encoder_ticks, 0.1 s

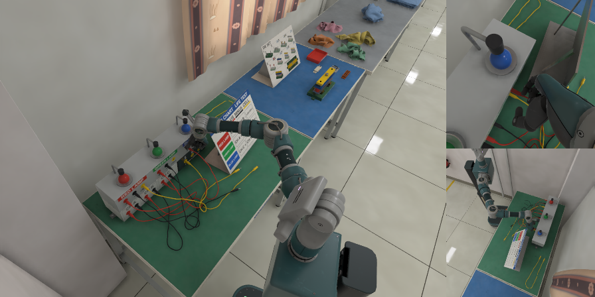R joints 86 66 -95 72 -102 70 -56, 609 -472 169, 42 39 -82, -21 -84 -51, 16, tips 15 25 107, 17 69 108, 6 43 67, -10 41 59, -22 40 53. Torso joints 746. Base. Camera 180 355 1249, 19 -62 -76, -94 -35 5
3022,2794,962,2869,884,2844,1412,16,15,25,107,17,69,108,6,43,67,-10,41,59,-22,40,53,746,0,0,2048

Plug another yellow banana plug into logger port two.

3071,2744,961,2856,877,2951,1338,28,15,17,107,16,77,107,6,43,72,-10,41,64,-21,40,57,746,0,0,2048
